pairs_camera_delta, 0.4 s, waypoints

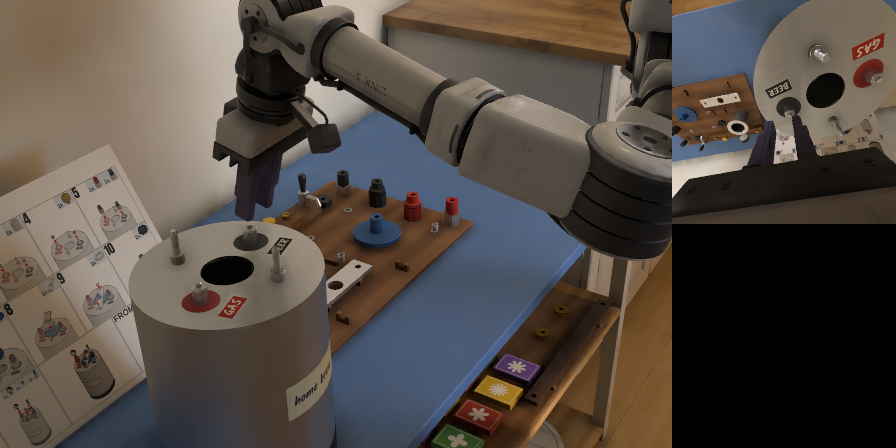R -90 -25 974, -17 78 61, -54 44 -72, 24. Base. Camera 776, -5 -86 -51

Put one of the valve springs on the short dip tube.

position x=+67 y=-57 z=+100 rotation rx=-0.8 ry=+22.4 rz=+10.8 | base forward=+0 left=+0 turn_left=+0.0
